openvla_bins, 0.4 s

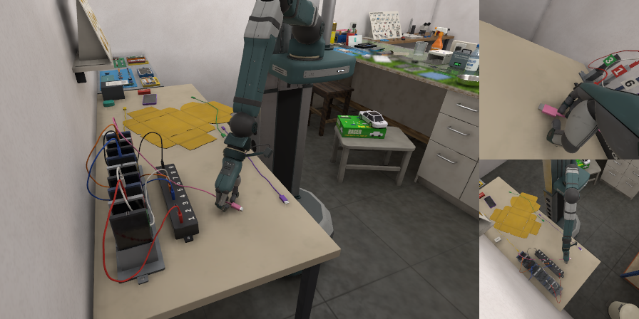R -31 134 855, 1 85 53, -49 46 -74, 6, tips 18 32 107, 18 62 108, 7 44 74. Base. Camera 556, 0 -86 -51

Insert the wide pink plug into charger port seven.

129 129 127 128 127 128 6 128 132 129 129 124 128 128 128 128 128 128 128
